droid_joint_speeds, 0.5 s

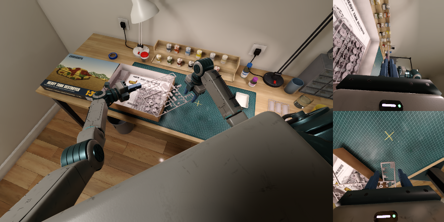R joints 12 25 94 34 -102 86, 532 -379 141, 5 16 -99, -99 -13 -8, 54. L joints 41 -15 28 77 -67 -22, 699 -149 171, 14 -98 -15, -4 -16 99, 4. Torso joints 882. Camera 117 -33 828, 48 -23 -85, -44 -90 0

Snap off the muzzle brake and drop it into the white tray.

[0.06, 0.01, 0.01, 0.02, -0.07, 0.02, 0.51, 0.00, 0.00, 0.00, 0.00, 0.00, 0.00, 1.00, 0.000]
